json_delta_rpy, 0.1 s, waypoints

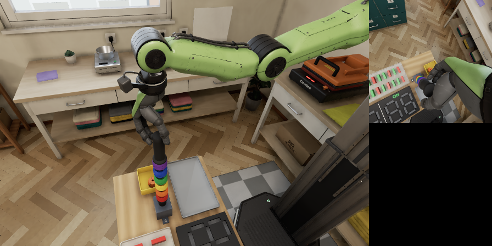R 684 -168 418, -25 52 -82, 38 -72 -58, 50, tips 16 14 125, 24 79 125, 6 79 125, -10 40 64. Base. Camera 772 172 815, -31 -65 -69, -92 38 5

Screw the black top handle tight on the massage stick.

{"arm": {"position": {"x": 0.8, "y": 1.8, "z": 2.0}, "rotation": {"roll": -2.7, "pitch": -1.4, "yaw": 41.4}, "thumb": {"thumb_x": -0.5, "thumb_y": 0.6, "thumb_z": -0.1}, "index": {"index_x": -0.2, "index_y": 0.5, "index_z": 0.4}, "middle": {"middle_x": 0.0, "middle_y": -0.3, "middle_z": -0.3}, "ring": {"ring_x": 0.0, "ring_y": 0.1, "ring_z": 2.0}}, "base": {"forward": -0.1, "left": 0.0, "turn_left": 0.0}}
